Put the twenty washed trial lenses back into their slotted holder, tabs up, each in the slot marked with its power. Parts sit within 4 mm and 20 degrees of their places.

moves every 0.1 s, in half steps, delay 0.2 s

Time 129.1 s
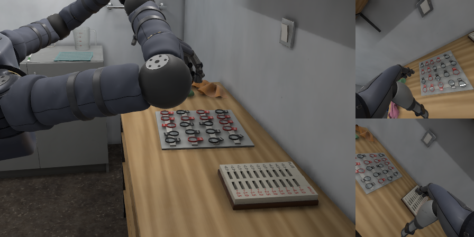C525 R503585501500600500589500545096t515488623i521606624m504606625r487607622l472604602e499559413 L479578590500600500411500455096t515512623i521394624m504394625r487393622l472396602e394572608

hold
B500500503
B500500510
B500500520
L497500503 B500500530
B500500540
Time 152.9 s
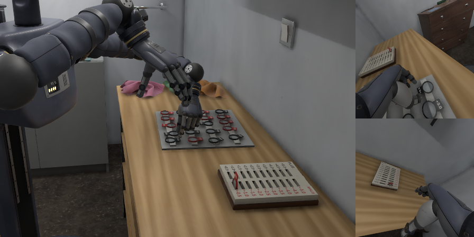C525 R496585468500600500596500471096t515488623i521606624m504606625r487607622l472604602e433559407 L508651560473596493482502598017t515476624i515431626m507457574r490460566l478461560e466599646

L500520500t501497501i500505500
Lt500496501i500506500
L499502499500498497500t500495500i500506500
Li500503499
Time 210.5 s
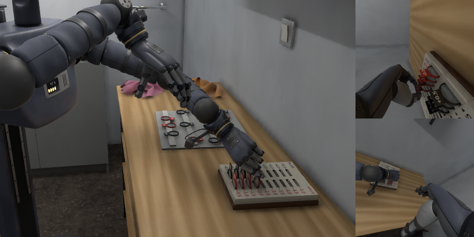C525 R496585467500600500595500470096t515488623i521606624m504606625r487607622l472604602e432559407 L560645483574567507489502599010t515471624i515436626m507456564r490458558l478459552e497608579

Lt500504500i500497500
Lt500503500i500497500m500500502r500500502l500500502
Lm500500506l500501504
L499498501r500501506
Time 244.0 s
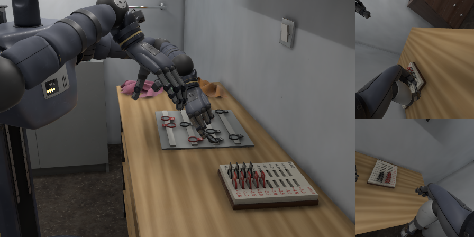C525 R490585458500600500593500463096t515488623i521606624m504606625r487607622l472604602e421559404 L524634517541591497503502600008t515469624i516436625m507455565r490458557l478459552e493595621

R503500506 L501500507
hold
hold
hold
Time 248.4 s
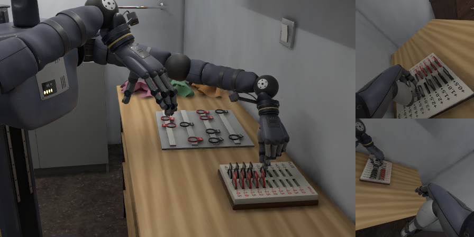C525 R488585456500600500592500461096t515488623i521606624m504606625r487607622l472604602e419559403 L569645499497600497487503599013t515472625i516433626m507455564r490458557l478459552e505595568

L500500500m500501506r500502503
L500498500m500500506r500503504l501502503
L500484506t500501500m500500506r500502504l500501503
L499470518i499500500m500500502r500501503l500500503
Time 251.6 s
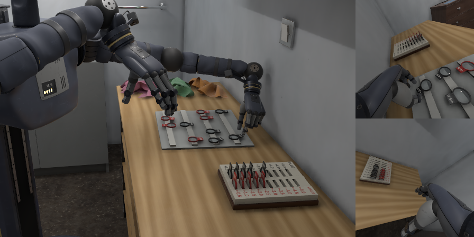C525 R488585456500600500592500461096t515488623i521606624m504606625r487607622l472604602e419559403 L564654572474596490472503596017t515475625i515431626m506457574r490460566l479461559e497600611

L500516503500476500500
L501514501500484500500
L500512500t500495500i500505500
L501508499t500494500i500506500
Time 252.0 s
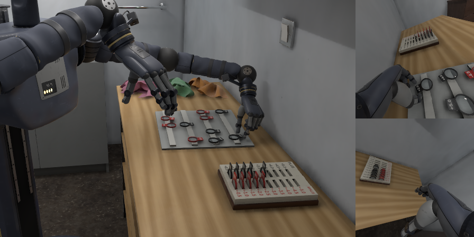C525 R488585456500600500592500461096t515488623i521606624m504606625r487607622l472604602e419559403 L565657572475596486458503591016t515475625i515431626m506457574r490460566l479461559e493602617

L500502497500500497500i500506500
Lt500497499i500504499
L500500500501500499500t501494498i501507498m500500497r500500497l500500498
hold
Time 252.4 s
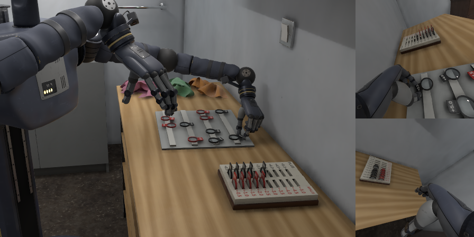C525 R488585456500600500592500461096t515488623i521606624m504606625r487607622l472604602e419559403 L565657572476596486458503591009t515471625i515436626m506456574r490460566l479461559e493602618

L501498499t501493498m500500497r500500497l501500497
L499490499501502499500t500493499m500500497r500500497
L497480497503502494500m500500497r500500497l501499498
L499464490506500489500i501507499m500500497r500500497l500500498
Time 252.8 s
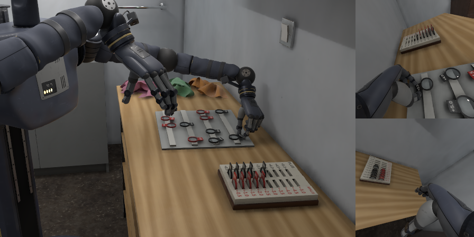C525 R489585456500600500592500461096t515488623i521606624m504606625r487607622l472604602e419559403 L565656571477596487458502591008t515470624i515437625m506456570r490460562l479460556e493602618

L499448479506502483500i501507498m500500497l500500498
L497432460509504477500m500500497r500499498l500500498
L496424442511506472500t501493498m500500497l500499498
L496426428513508467500
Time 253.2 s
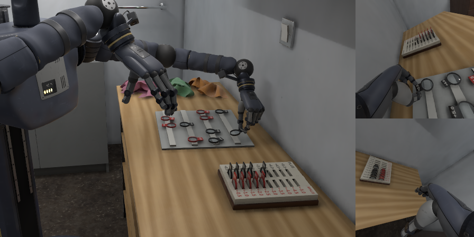C525 R488585456500600500592500461096t515488623i521606624m504606625r487607622l472604602e419559403 L565644565491599493461503592008t515470625i515437625m506456566r490459559l479460553e491598623

L497436421513510467500m500499499r499499499l500499499
L499444417511510469500e517476483
L500450415511510469500e518482476
L499454414510510467500e520486472
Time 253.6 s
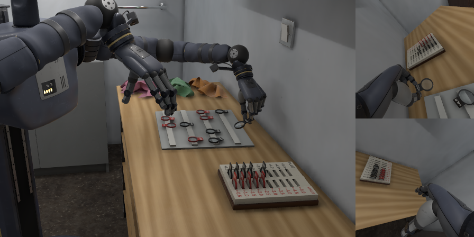C525 R488585456500600500592500461096t515488623i521606624m504606625r487607622l472604602e419559403 L566631549515599502468502595009t515470624i515437625m506455564r490458558l478459552e493593622

L497460412509510466500e523494463
L497468412509510466500e523496460
L499476411507510467500
L499484411507510467500
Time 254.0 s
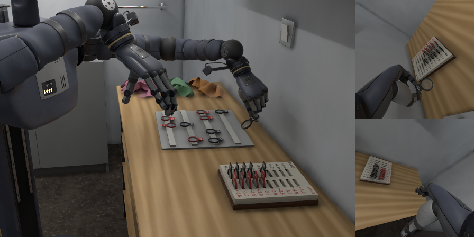C525 R488585456500600500592500461096t515488623i521606624m504606625r487607622l472604602e419559403 L566623532536593507475503597009t515470624i515437625m506455564r490458558l478459552e497591614

L499490414507510467500
L499502417507510467500
L499514419506508466500
L499534425506508466500
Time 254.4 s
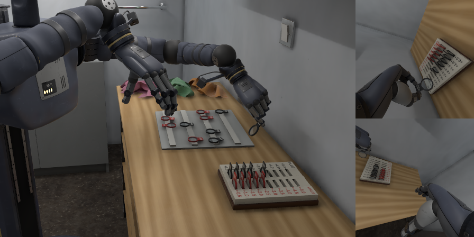C525 R488585456500600500592500461096t515488623i521606624m504606625r487607622l472604602e419559403 L567621514557581508482502598009t515470624i515437625m506455564r490458558l478459552e502592604

L499550434506508466500
L499558453504506473500
L499558473501504482500
L500542492500502489500
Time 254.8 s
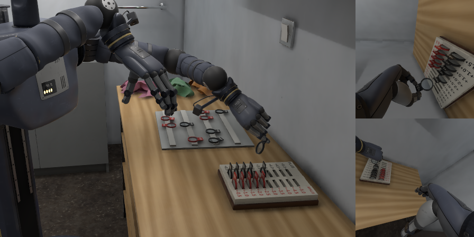C525 R488585456500600500592500461096t515488623i521606624m504606625r487607622l472604602e419559403 L567630499575566508488501599009t515470624i515437625m506455564r490458558l478459552e503600594

L500526500
L500512500500500497500
hold
hold
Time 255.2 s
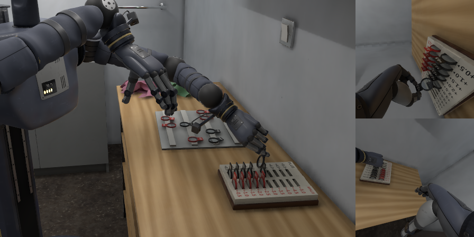C525 R488585456500600500592500461096t515488623i521606624m504606625r487607622l472604602e419559403 L568636498578562507489502599009t515470624i515437625m506455564r490458558l478459552e501605593

hold
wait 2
L500520503
L500538503e497510500
L499534501e499508496
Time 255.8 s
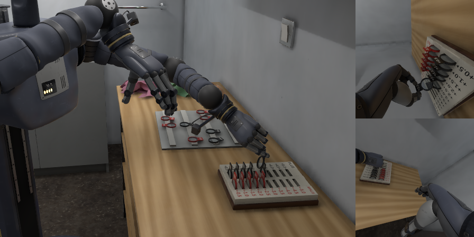C525 R488585456500600500592500461096t515488623i521606624m504606625r487607622l472604602e419559403 L568637498579561507489502599009t515470624i515437625m506455564r490458558l478459552e501606593

L499516501501500499500e499506499
L496506499
L493504499
L490502499
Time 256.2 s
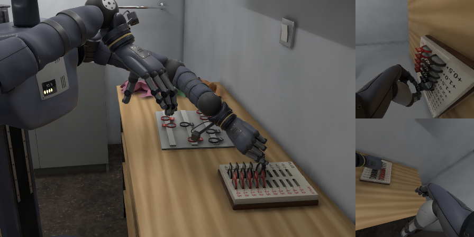C525 R488585456500600500592500461096t515488623i521606624m504606625r487607622l472604602e419559403 L568643499579561508489501599009t515470624i515437625m506455564r490458558l478459552e501607593

L489504500
L487502499
L490504499t501495499i500505499
L490508499t500498500i500502500
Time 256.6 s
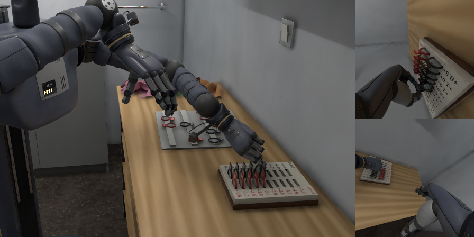C525 R488585456500600500592500461096t515488623i521606624m504606625r487607622l472604602e419559403 L565643498579561508489501599009t515470624i515437625m506455564r490458558l478459552e500608594

L490510499t500501500i500499500
L493506499t500502500i500498500
L497502500t500503500i500497500
Lt500504500i500496500
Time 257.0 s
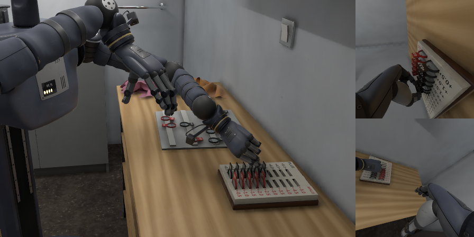C525 R488585456500600500592500461096t515488623i521606624m504606625r487607622l472604602e419559403 L563645498579561508489501599011t515471625i515435626m506455564r490458558l478459552e500609594

Lm500500502r500500502l500500502
Ll501502503
Lm500502505r501503504l501502503
Lm500501504r501502504l500501502
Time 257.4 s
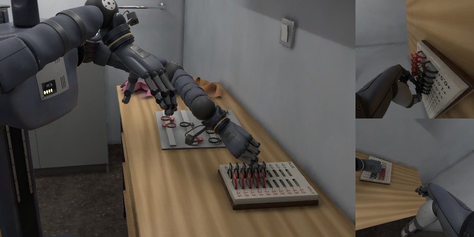C525 R488585456500600500592500461096t515488623i521606624m504606625r487607622l472604602e419559403 L563645498579561508489501599016t515475625i515432626m506455565r490458559l478459553e500609594

Lm500500502l500500502
L500494503500500503500m500500502r500500502l500500502
L501482513m500500502r500500502
L507470533499500507500m500500502l500500502
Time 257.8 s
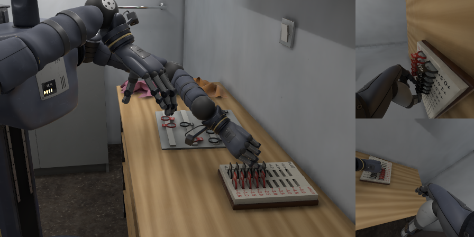C525 R488585456500600500592500461096t515488623i521606624m504606625r487607622l472604602e419559403 L563645498578562508489501599016t515475624i515431626m506456569r491460563l478461557e500609594

L510468566497502517500m500500502
L513470592497502523500m500500502r499499501l500500502
L511478605497502525500m500500502
L507486606496502527500m500500502
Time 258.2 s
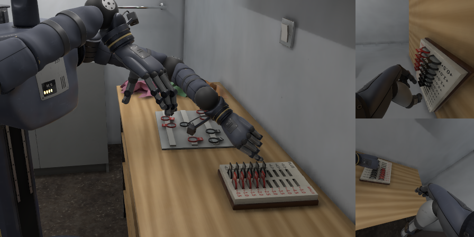C525 R488585456500600500592500461096t515488623i521606624m504606625r487607622l472604602e419559403 L565639511572569506490501599016t515475624i515431626m506457572r490460565l478461559e499602605

L504492606497502528500
L501496606497502528500
L500498605497502528500
L494502605497502528500
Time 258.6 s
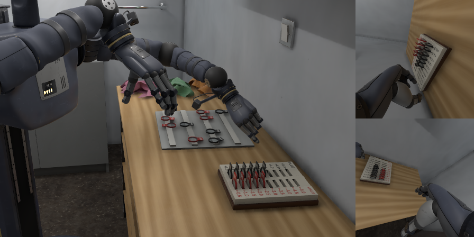C525 R488585456500600500592500461096t515488623i521606624m504606625r487607622l472604602e419559403 L565637531559581504491502600016t515475624i515431626m506457574r490460566l478461560e493594621

L491504605497502528500
L489506605497504528500
L487506603497504528500e472486534
L486506602500502528500e475486528
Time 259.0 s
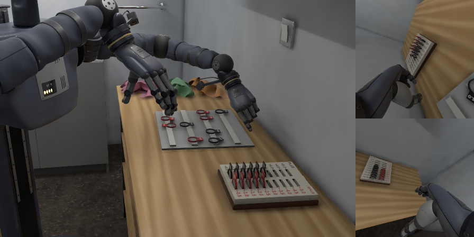C525 R488585456500600500592500461096t515488623i521606624m504606625r487607622l472604602e419559403 L563638556539592501492503600016t515475624i515431626m506457574r490460566l478461560e486591632

L483508602500502528500e480488523
L479510600499502527500
L479512600499502527500
L474514599499502530500
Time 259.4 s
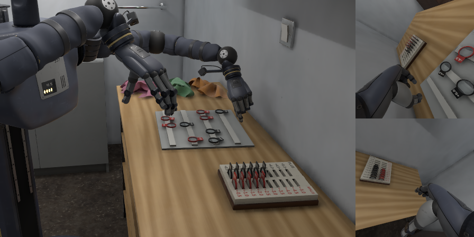C525 R488585456500600500592500461096t515488623i521606624m504606625r487607622l472604602e419559403 L559640576522598499494502600016t515475624i515431626m506457574r490460566l478461560e480588637

L472514599500502528500
L470514598499502527500
L466516596499502527500
L463518596501502527500
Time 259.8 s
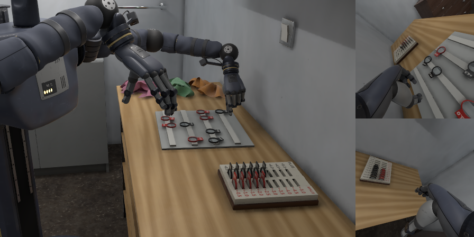C525 R488585456500600500592500461096t515488623i521606624m504606625r487607622l472604602e419559403 L553643597502600498495503600016t515475624i515431626m506457574r490460566l478461560e478588639

L460522593501502527500
L460522585500502525500
L465520569500502520500
L473518549501502516500
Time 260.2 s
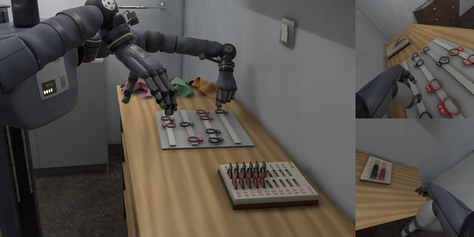C525 R488585456500600500592500461096t515488623i521606624m504606625r487607622l472604602e419559403 L544647617483598496495503600016t515475624i515431626m506457574r490460566l478461560e478590639

L484516530501502510500
L492512514
L496506504501500501500
L499500501
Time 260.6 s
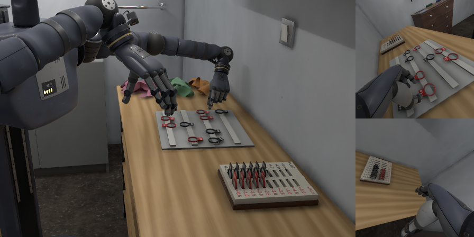C525 R488585456500600500592500461096t515488623i521606624m504606625r487607622l472604602e419559403 L538650627473596496496503600016t515475624i515431626m506457574r490460566l478461560e480591637

hold
hold
hold
L501520501500500503500
L501538501
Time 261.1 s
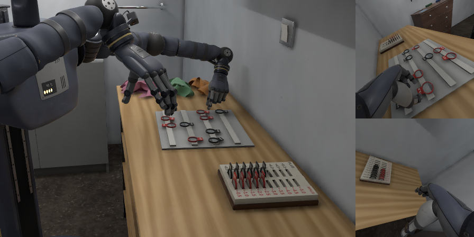C525 R488585456500600500592500461096t515488623i521606624m504606625r487607622l472604602e419559403 L538651627473596497496502600016t515475624i515431626m506457574r490460566l478461560e480591637

L500536500
L500520500t500495500i500505500
Li500506500
L499500501499500499500t500495500i500506500
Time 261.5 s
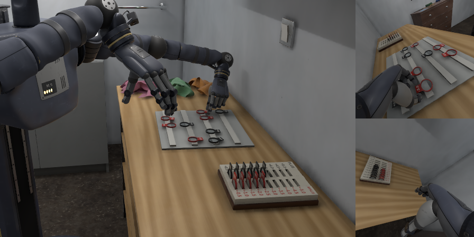C525 R489585456500600500592500461096t515488623i521606624m504606625r487607622l472604602e419559403 L538657628471596497496502600016t515475625i515431626m506457574r490460566l478461560e482595634

L500500500t500496499i500504499
Lt501492498i501508498m500500497r500500497l501500498
hold
L500498500m500500497r500500497l501500497
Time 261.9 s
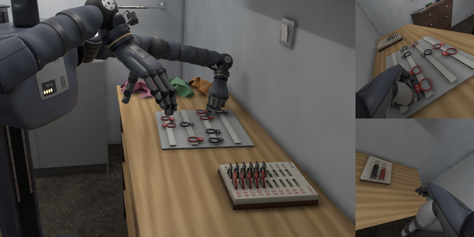C525 R488585456500600500592500461096t515488623i521606624m504606625r487607622l472604602e419559403 L538658628472596496496503600008t515470624i515437625m506457573r490460565l478461559e482595634

L500490497501500499500t500493498m500500497r500500497
L501482493m500500497l501500498
L504470479500500494500m500500497r500500497l500500498e486474520
L510460459500500492500e480472523
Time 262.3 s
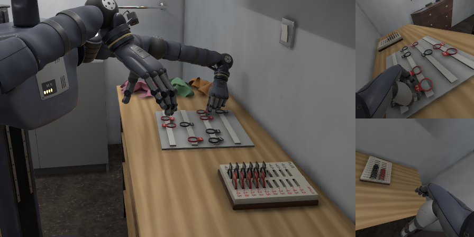C525 R488585456500600500592500461096t515488623i521606624m504606625r487607622l472604602e419559403 L538656627472596497496502600008t515470624i515437626m507457569r490460561l479461556e481594636

L514454435500498489500m500500497r500499498l500499498e480476523
L520452415500498486500
L523456407500498483500
L524460402499498482500m500499499r500499499l500499498
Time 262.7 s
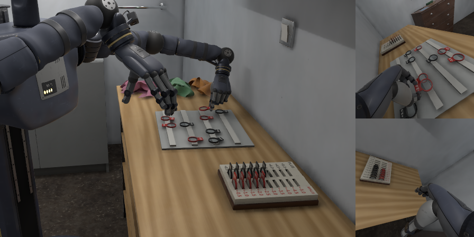C525 R488585456500600500592500461096t515488623i521606624m504606625r487607622l472604602e419559403 L541648617479598497496502600008t515470624i515437626m507457566r490460559l478460554e477588640

L524466400499498482500
L524470400500498480500
L524472400500498480500r500499499
L524474400501498482500
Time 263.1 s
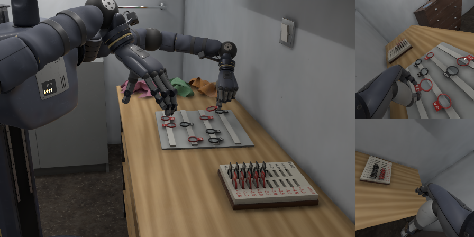C525 R488585456500600500592500461096t515488623i521606624m504606625r487607622l472604602e419559403 L547640595492600497495503600008t515470624i515437626m507456565r490459558l478459552e478587640

L524476400501498482500
L526476398500498480500e527500473
L526480398500498480500e533494467
L526480398500498480500e535498462
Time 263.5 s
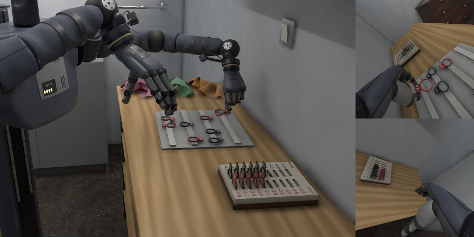C525 R488585456500600500592500461096t515488623i521606624m504606625r487607622l472604602e419559403 L554634571508600498494502600008t515470624i515437626m507456565r490458557l478459552e483588634

L524484397500498480500
L524486397500498480500
L524486397501496482500
L524488397501496482500
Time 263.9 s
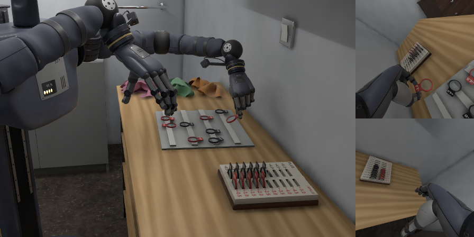C525 R488585456500600500592500461096t515488623i521606624m504606625r487607622l472604602e419559403 L559631552521598499493503600008t515470624i515437626m507456565r490458557l478459552e491588625

L524490397500498480500
L526492398500498480500
L526496398503498480500
L526500395503498480500e528494424
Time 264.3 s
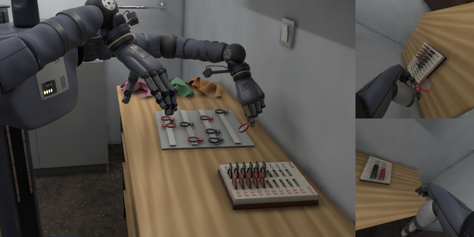C525 R488585456500600500592500461096t515488623i521606624m504606625r487607622l472604602e419559403 L566628527535594501491503600008t515470624i515437626m507456565r490458557l478459552e499589611

L526504395501498479500
L524508397501498479500
L524516400503498480500
L526524404501498482500
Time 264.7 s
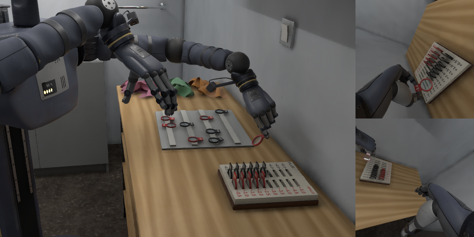C525 R488585456500600500592500461096t515488623i521606624m504606625r487607622l472604602e419559403 L572628504548587503490502599008t515470624i515437626m507456565r490458557l478459552e505589593

L520534424501498484500
L513540448500498489500
L507536473
L503526492500500497500
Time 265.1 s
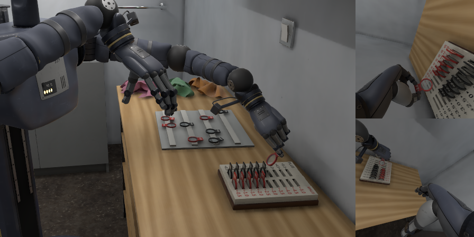C525 R488585456500600500592500461096t515488623i521606624m504606625r487607622l472604602e419559403 L577634487557582505489502599008t515470624i515437626m507456565r490458557l478459552e506592576

L501512499
L501504501
hold
hold
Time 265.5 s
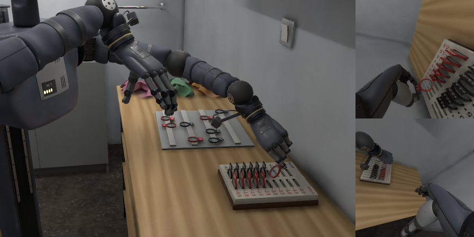C525 R488585456500600500592500461096t515488623i521606624m504606625r487607622l472604602e419559403 L577638486559581505489502599008t515470624i515437626m507456565r490458557l478459552e506594574

hold
L499522501
L500542500
L499538499501500499500
L499516499
